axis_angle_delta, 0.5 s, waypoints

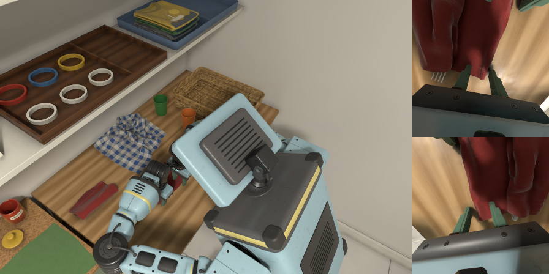R 475 -42 817, 2 0 -100, 100 0 2, 41. L 485 84 817, 3 0 -100, -100 0 -3, 40. Base. Camera 54 502 1867, 33 -58 -74, -82 -56 7

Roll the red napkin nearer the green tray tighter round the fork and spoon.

right position: 0.0 0.0 -0.8; rotation: -0.04 0.03 -1.00 0.5; gripper: 3.5
left position: 0.0 0.0 -0.8; rotation: 0.22 0.97 -0.14 0.5; gripper: 3.5
base: 0.0 0.0 0.0
